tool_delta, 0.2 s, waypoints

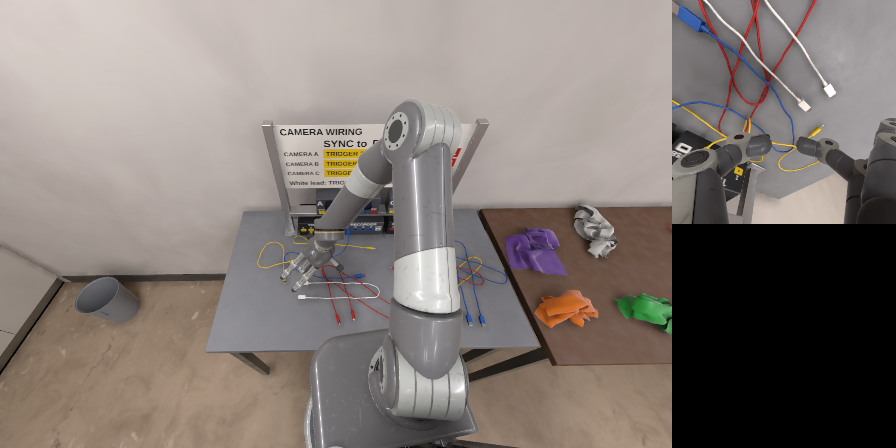R -84 866 485, -23 96 13, -70 -8 -71, 29, tips 0 -27 158, 30 122 159, 0 25 160, -30 125 157. Base. Camera 988, 0 79 62, 100 0 0

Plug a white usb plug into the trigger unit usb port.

R512535491494497474500t500500500i500503497m500500500r500500500 B500500500
